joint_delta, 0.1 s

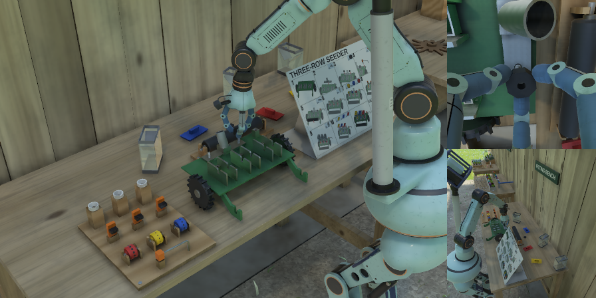R joints -38 22 106 -5 40 73, 373 313 121, 6 9 -99, 85 -53 0, 26, tips 0 -20 146, 18 11 146, -18 11 146. Torso joints 264. Base. Camera -803 1301 1054, 66 -52 -55, -64 -77 -4

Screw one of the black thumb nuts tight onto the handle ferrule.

R500502501501498500485t500507497i489494495m510494496 B500500500
